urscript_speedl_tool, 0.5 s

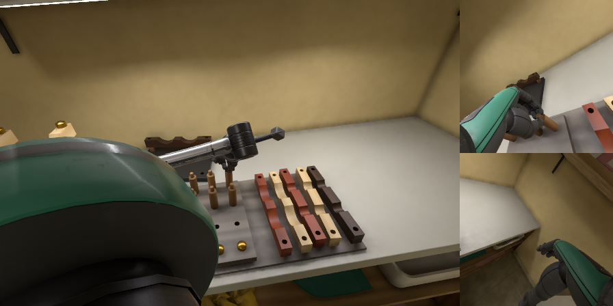R 408 187 80, 0 100 0, 82 0 57, 96, tips 15 -12 123, 21 106 124, 4 106 125, -13 107 122, -28 104 102. L -29 407 509, -7 98 17, 38 19 -90, 4, tips 15 -37 124, 24 -57 126, 7 -55 126, -9 -40 61, -21 -40 55. Base. Head 56 33. Camera 520, -3 57 82, 100 6 0

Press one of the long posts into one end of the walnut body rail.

speedl(in_tool([0.000, 0.000, 0.000, 0.00, 0.00, 0.00]), a=5) # right
rq_move(0) # right
set_thumb([0.000, 0.000, 0.000]) # right
set_index([0.000, 0.000, 0.000]) # right
set_middle([0.000, 0.000, 0.000]) # right
set_ring([0.000, 0.000, 0.000]) # right
set_little([0.000, 0.000, 0.000]) # right
speedl(in_tool([-0.038, -0.086, -0.101, 0.00, -0.02, -0.07]), a=5) # left
rq_move(255) # left
set_thumb([0.000, 0.000, 0.000]) # left
set_index([0.000, 0.000, 0.000]) # left
set_middle([0.000, 0.000, 0.000]) # left
set_ring([-0.002, -0.002, -0.002]) # left
set_little([-0.001, -0.002, -0.004]) # left
set_base([0.000, 0.000, 0.000])
set_head([0.00, 0.00])
